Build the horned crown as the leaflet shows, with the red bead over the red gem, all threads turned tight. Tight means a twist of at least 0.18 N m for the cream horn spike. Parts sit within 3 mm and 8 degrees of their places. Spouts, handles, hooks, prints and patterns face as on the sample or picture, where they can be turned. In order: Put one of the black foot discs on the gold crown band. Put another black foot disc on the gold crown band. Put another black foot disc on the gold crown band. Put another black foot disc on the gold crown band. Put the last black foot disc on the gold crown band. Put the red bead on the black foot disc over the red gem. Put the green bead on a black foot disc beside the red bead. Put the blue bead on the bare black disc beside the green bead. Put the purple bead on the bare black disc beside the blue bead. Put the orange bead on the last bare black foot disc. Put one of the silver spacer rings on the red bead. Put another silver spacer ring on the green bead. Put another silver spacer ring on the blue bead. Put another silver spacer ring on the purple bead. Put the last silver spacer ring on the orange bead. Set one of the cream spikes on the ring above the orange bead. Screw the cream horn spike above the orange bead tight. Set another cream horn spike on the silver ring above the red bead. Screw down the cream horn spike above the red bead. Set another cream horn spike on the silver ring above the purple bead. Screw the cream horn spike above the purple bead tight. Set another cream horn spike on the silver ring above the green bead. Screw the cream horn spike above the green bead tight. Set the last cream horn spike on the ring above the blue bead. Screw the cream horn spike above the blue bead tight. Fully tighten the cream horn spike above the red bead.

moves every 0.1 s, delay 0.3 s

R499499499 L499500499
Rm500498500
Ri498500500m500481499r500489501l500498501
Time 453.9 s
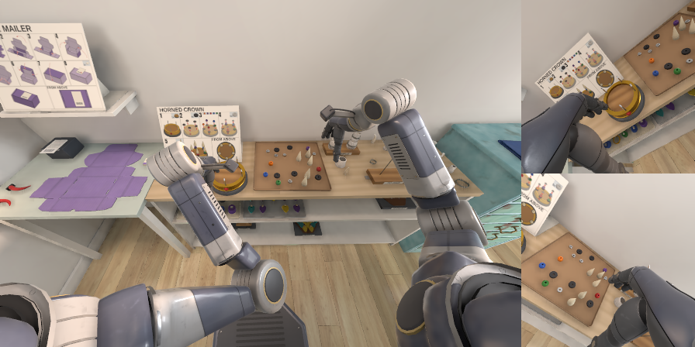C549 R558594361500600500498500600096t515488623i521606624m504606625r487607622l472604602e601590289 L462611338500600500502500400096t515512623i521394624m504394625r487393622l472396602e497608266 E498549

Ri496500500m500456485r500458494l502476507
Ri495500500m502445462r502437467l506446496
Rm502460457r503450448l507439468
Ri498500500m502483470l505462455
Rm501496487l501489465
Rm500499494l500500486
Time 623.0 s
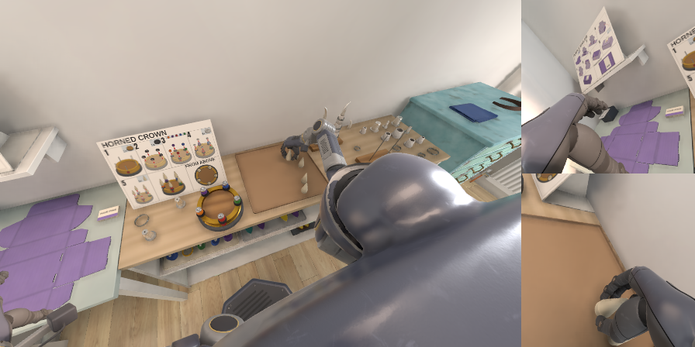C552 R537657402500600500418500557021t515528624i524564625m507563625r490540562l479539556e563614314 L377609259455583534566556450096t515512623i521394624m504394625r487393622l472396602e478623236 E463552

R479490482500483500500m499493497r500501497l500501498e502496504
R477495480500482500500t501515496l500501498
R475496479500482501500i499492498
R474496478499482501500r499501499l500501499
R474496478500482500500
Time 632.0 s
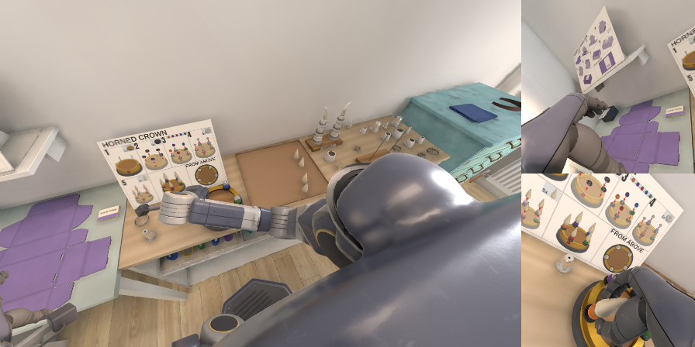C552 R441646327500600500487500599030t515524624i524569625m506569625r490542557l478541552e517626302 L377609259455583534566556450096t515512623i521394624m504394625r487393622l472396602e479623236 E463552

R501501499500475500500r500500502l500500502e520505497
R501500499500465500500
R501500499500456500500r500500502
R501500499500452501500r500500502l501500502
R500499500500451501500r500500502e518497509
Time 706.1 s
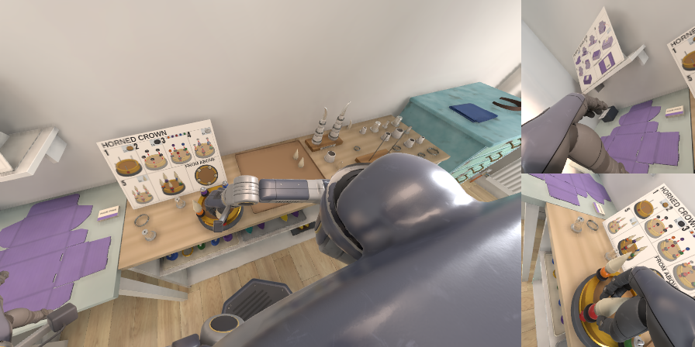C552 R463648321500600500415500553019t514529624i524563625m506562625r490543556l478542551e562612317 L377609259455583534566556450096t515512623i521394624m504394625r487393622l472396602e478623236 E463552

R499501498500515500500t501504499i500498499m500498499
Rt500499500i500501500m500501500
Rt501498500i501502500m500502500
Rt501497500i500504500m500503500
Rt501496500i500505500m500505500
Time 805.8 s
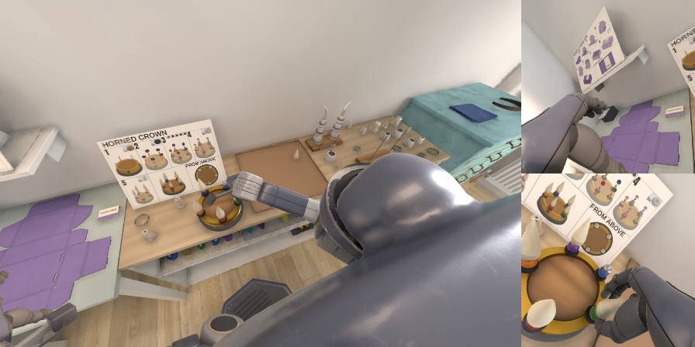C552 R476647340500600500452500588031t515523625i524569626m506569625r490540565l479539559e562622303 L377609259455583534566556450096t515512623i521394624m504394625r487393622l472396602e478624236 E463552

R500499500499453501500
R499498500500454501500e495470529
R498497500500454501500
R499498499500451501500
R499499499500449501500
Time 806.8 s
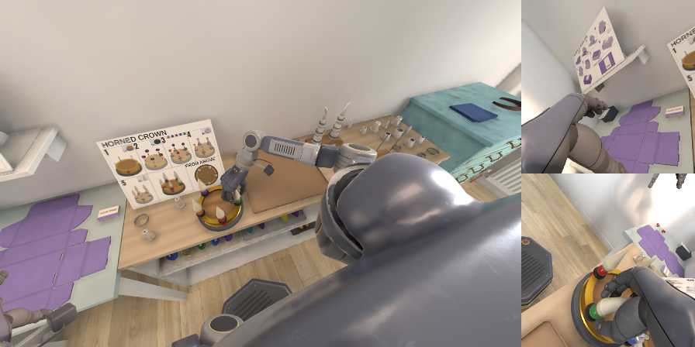C552 R477647339501600500429500429031t515523625i524570626m506569625r490540566l478539560e563592333 L377609259455583534565556450096t515512623i521394624m504394625r487393622l472396602e478624236 E463552

R500499498500471500500t500507500i500494500m500495500
R500500499501485500500t500501500i500494500m500494500
R500500499501495500500t500504499i500498500m500499500
R501500499t501512497i499495498m500497498r500500499l501500499
Rt501520494i499492497m500494497r500500497l501500497
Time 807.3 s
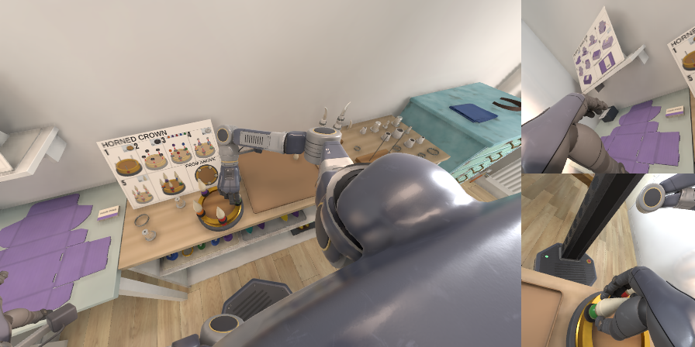C552 R477647339500600499502499400023t515527625i524565626m506565626r490540566l478539560e543585342 L377609259455583534566556450096t515512623i521394624m504394625r487393622l472396602e478624236 E463552

Rt502524492i498489496m500491496
Rr500500497l501500497
R501499498500506500500i498488496r500500497l501500497
R501499498500517500500m499491496e514502498
R501499499500530500500r500500497l500500498
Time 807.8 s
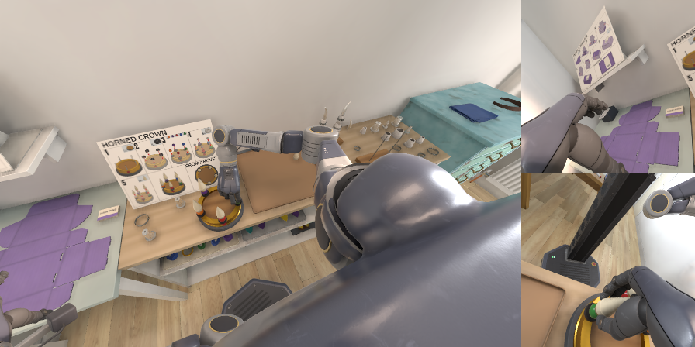C552 R476647339500600500507500400020t515529625i524564626m506564625r490540564l479539557e542585342 L377609259455583534566556450096t515512623i521394624m504394625r487393622l472396602e478624235 E463552

R501499499500543500500t504522493r500501497l500500498
R500499499500551500500e546513481
R500499499500553500500
R501499499500553500500r500501498l500501499
R500499499501553500500e540509473
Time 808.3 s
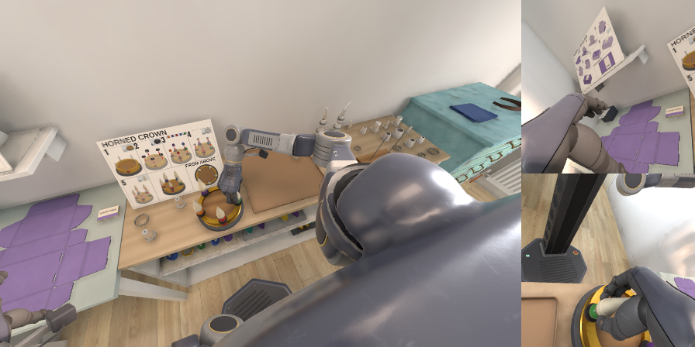C552 R477647339500600500464500407019t514529625i524564625m506563625r490540559l479539554e553588338 L377609259455583534566556450096t515512623i521394624m504394625r487393622l472396602e478624235 E463552

R500500498501552500500e531514470
R500500499500549501500t506522493r500501499l500501499e521522468
R500500499500547501500
R500500499500547500500e501530471
R500499499500546500500
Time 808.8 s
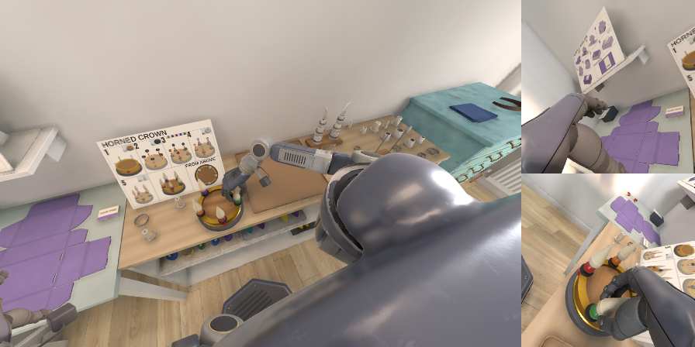C552 R476648339501600500402501479019t513529625i524564625m506564625r490541557l479540552e574595324 L377609259455583534566556450096t515512623i521394624m504394625r487393622l472396602e478624236 E463552

R500499499501539500500t509522493m500489496r499501499l500501500
R500499501501530500500
R500499501500526500500
R500499501500525499500t511522493
R501499500501524499500
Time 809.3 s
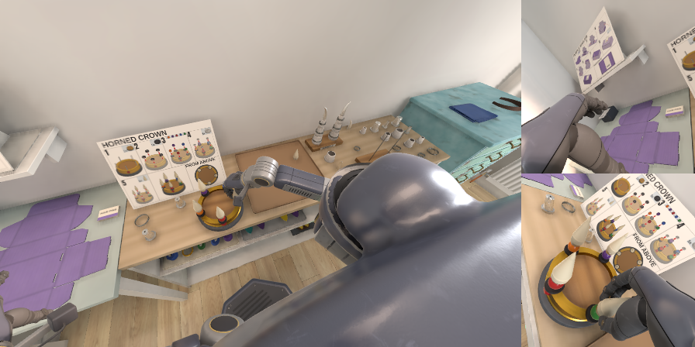C552 R476648339500600500418500557019t511530624i524562625m506565625r490542556l478541551e573612308 L377609259455583534566556450096t515512623i521394624m504394625r487393622l472396602e478623236 E463552

R501499501501524499500
R501499501500524499500t513522493e476514494
R501499500500525500500
R502499500501525500500
R502499500501523499500
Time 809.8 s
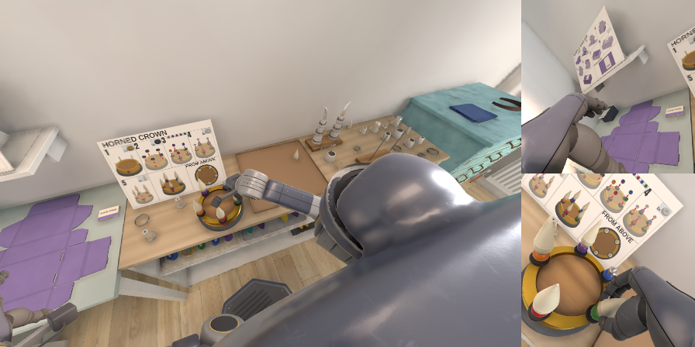C552 R476648339500600500452500588018t511530624i524562625m506564625r490543556l478542551e562622301 L377609259455583534566556450096t515512623i521394624m504394625r487393622l472396602e478624236 E463552

R502499500500515499500t514522492m499488495
hold
hold
Rt511517495i498493498m500490496
Rt504506499i499498499m500497499
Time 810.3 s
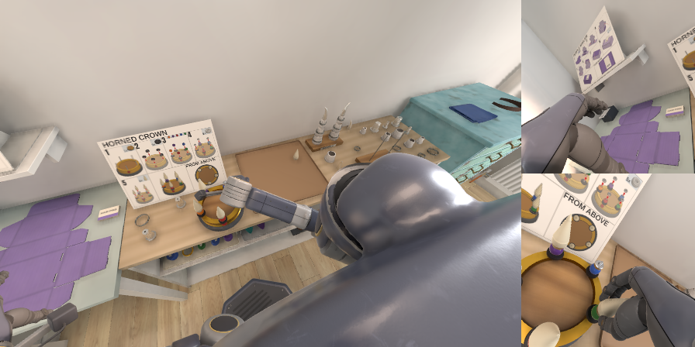C552 R476647339500600500489500599019t511530624i525561625m506565626r490543556l478542551e551628299 L377609259455583534566556450096t515512623i521394624m504394625r487393622l472396602e479623236 E463552

R502499501t499499500i500501500m500501500
Rt499498500i500502500m500502500
Rt500497500i500503500m500503500
Rt500497500i500503500m500504500
Rt502491500i499509500m500507500r500498504l501498503
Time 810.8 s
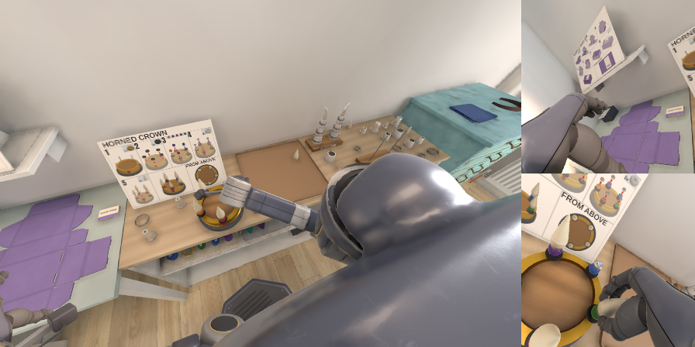C552 R476647339500600500490500599021t512528625i525563625m506566626r490543556l478542551e550628299 L377609259455583534566556450096t515512623i521394624m504394625r487393622l472396602e479623236 E463552

Rt503493499r500499504l500499503
Rt503496499m500503499r500498507l501498505
Rt502500500i499502500l500499503
Rr500500503
Rr500500502l500500502
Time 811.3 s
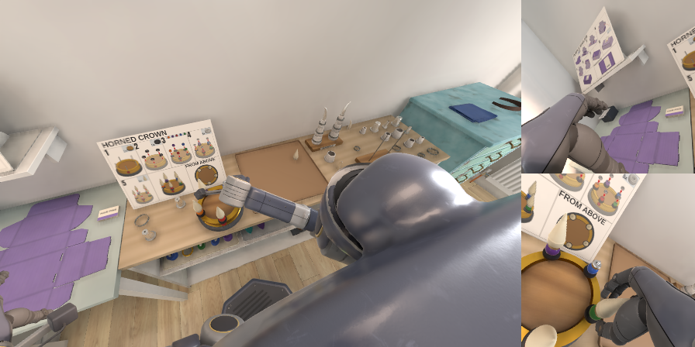C552 R476647339500600500490500600038t513520624i525572625m506574626r490541559l478540553e550628299 L377609259455583534566556450096t515512623i521394624m504394625r487393622l472396602e478623236 E463552

R501499499500498500500r500500502
R501499499500491500500l501500502e511497503
R500500499500481500500r500500502
R500500499500469500500l501500501e533486507
R501499499500461501500
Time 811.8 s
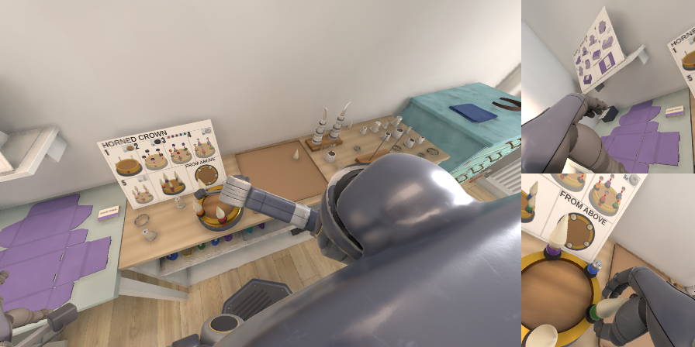C552 R476647339500600500489500599039t515520624i524573625m506574625r490540564l478539558e550628299 L377609259455583534566556450096t515512623i521394624m504394625r487393622l472396602e478623236 E463552

R501499499500457501500l500500501
R500499499500457500500
R500499499500465500500
R500497500500475501500
R500491499500487501500e508483513
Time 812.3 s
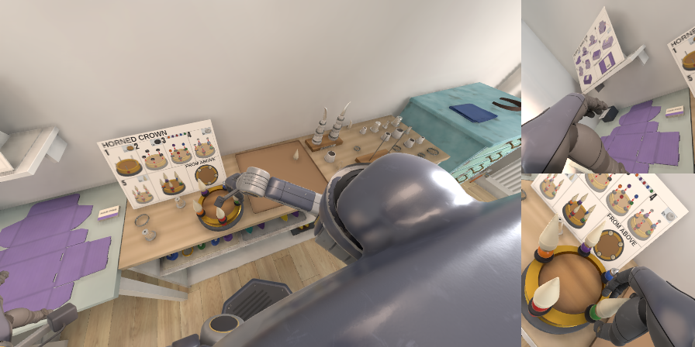C552 R476648339500600500435500576039t515520624i524574625m506574625r490540566l479539559e567618304 L377609259455583534565556450096t515512623i521394624m504394625r487393622l472396602e478623236 E463552

R500483499
R500470499
R502459501
R510459509500501500500
R519467520500503500500
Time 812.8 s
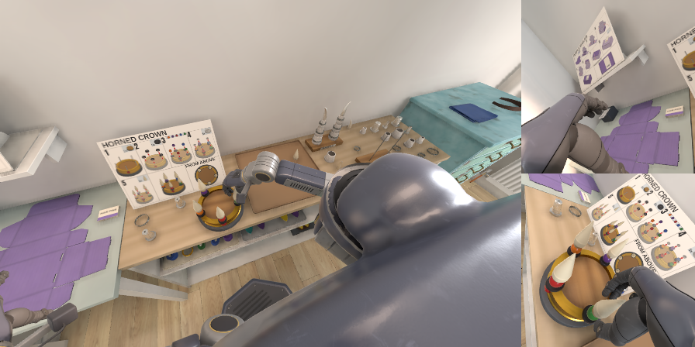C552 R476644339500600500411500545039t515520624i524574625m506574625r490540566l478539560e575607312 L377609259455583534566556450096t515512623i521394624m504394625r487393622l472396602e478623236 E463552

R528485529500505500500e518487495
R534503535500506500500
R536511537500506500500
R536512537500506500500
R536512537500506500500e511498487
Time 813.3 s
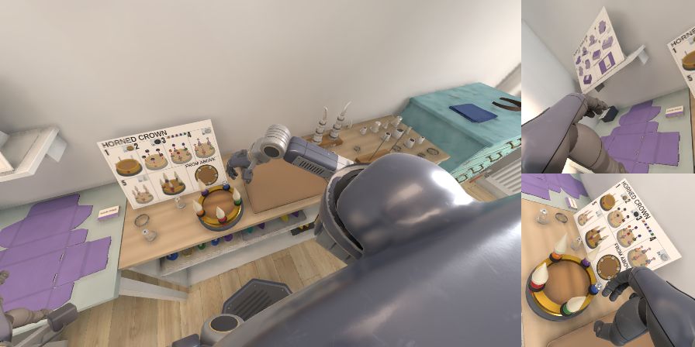C552 R484627347500600500413500549039t515520624i524574625m506574625r490540566l478539560e579599316 L377609259455583534566556450096t515512623i521394624m504394625r487393622l472396602e478623236 E463552

R535512537500506500500e509497491
R535512537500506500500e506498494
R535512536501506500500e503499497
R535511536501506499500
R535511536500506499500
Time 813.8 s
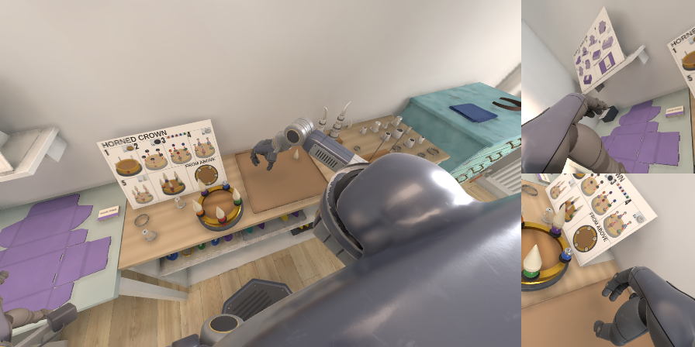C552 R504634368500600499419500559039t515520624i524574625m506574625r490540566l478539560e586599308 L377609259455583534566556450096t515512623i521394624m504394625r487393622l472396602e478624236 E463552

R535512537500506500500
R535512537501506500500e497496507
R535511536501506500500e496494510
R535511536501506500500e494495513
R535513536501507500500e491496516
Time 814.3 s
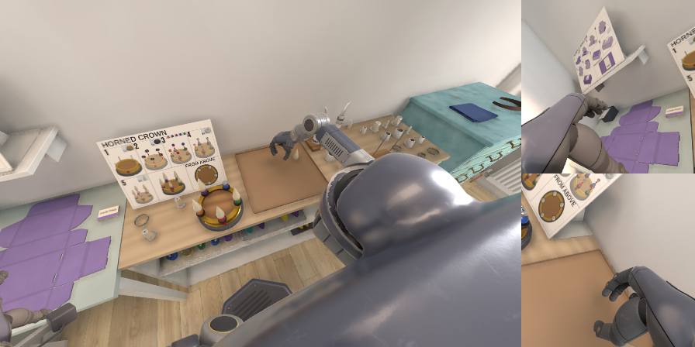C552 R524640388500600499426500567039t515520624i524574625m506574625r490540566l478539560e586598308 L377609259455583534566556450096t515512623i521394624m504394625r487393622l472396602e478624236 E463552

R533516534501507499500
R526523526500505499500
R517530517
R508527508501501500500
R503519501
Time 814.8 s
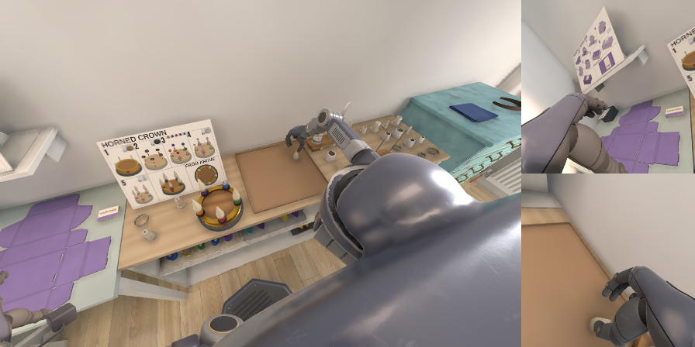C552 R544648408500600500435500576039t515520624i524574625m506574625r490540566l478539560e582595316 L377609259455583534566556450096t515512623i521394624m504394625r487393622l472396602e478624235 E463552

R501509498
hold
hold
hold
R499505499
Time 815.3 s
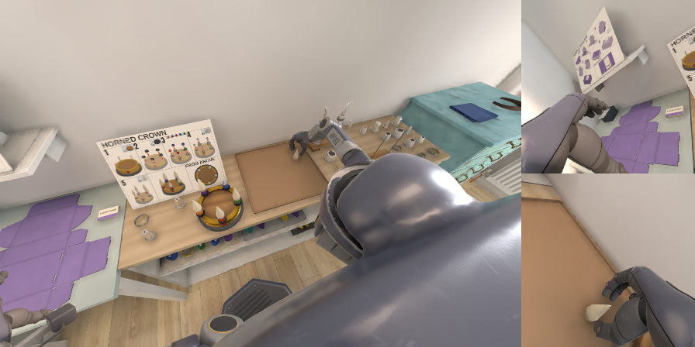C552 R549660413500600500436500577039t515520624i524574625m506574625r490540566l478539560e577598319 L377609259455583534566556450096t515512623i521394624m504394625r487393622l472396602e478624235 E463552

R499511499
R499516498
R500517498t500504500i500497500m500497500
R500514499t500505500i500496500m500496500
R500509499t500505500i500496500m500496500
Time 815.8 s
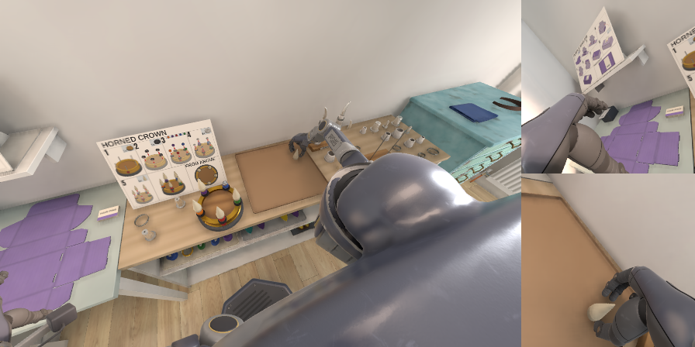C552 R549664413500600500436500577039t515520624i524574625m506574625r490540566l478539560e575599319 L377609259455583534566556450096t515512623i521394624m504394625r487393622l472396602e478624235 E463552

R500504498t500504500i500496500m500496500
Rt500504500i500496500m500496500
R499499499t500504500i500496500m500496500
Rt500504500i500496500m500496500
Rt500499500i500501500m500496500
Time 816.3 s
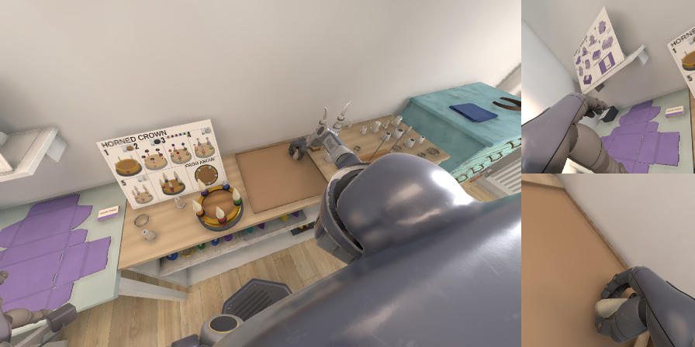C552 R549670413500600500437500577028t515526624i524568625m506569625r490540566l478539560e573602320 L377609259455583534566556450096t515512623i521394624m504394625r487393622l472396602e478624235 E463552

Rt500501500i500499500m501500500
R500498498t501508498i500497499m500498499r500500499l501500499
R500493498t501515496i499493498m500496498r500500497l501500497e505495501
R500485499t501513496
R500471499t501512497m500495498r500500497l501500497
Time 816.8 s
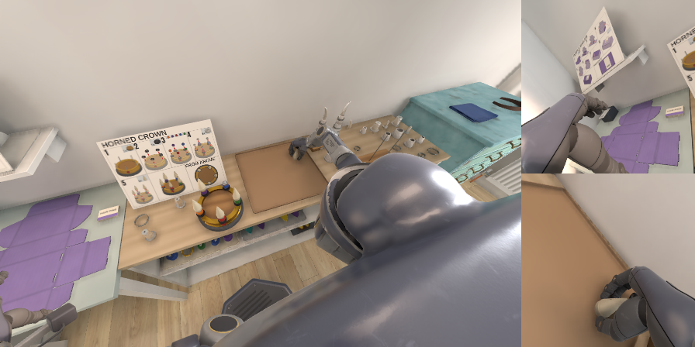C552 R549670413500600500437500577024t515527625i524566625m506565625r490540566l478539560e572602320 L377609259455583534566556450096t515512623i521394624m504394625r487393622l472396602e478624235 E463552

R499459498m500494498r500500497l501500498
R496458495t501512497l500500498
R491464492500498500500i499493499r500500497l500500498
R486474490500491500500t502513496l500500498
R484483489500485500500i499493498r500501497l500501498e502491505
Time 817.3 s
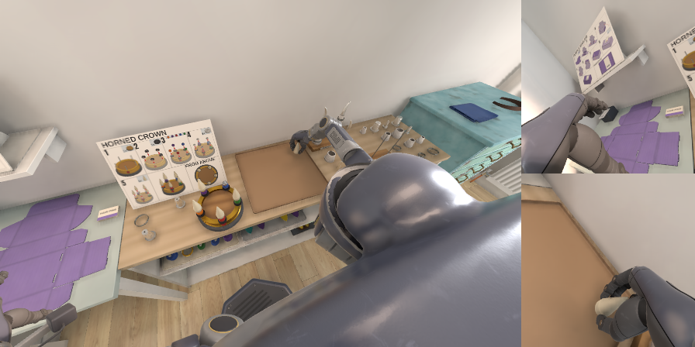C552 R548656413500600500437500577021t515529624i524565625m506565625r490540562l479539556e578598319 L377609259455583534566556450096t515512623i521394624m504394625r487393622l472396602e478624235 E463552

R480490486500482500500t502514496r500501497l500501498
R478494484500482500500i499492498m499494498
R476496483500482500500r500501498l500501498
R476496482500482500500i499492498m500493498
R476496482499482500500t502515496r500501499l500501499
